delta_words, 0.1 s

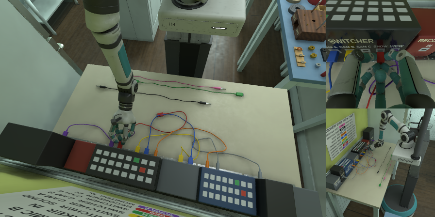R -241 673 153, -21 60 -77, -47 63 62, 23, tips 0 -28 146, 27 -9 147, 4 8 145, 12 -17 93, -8 -1 145. Base. Camera 735, -6 91 41, 100 7 0

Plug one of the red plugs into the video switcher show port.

R left 2 up 2 near 9 tipaway 0 close 15t500500500i500500499m494492494r500500500l510503493 B500500500
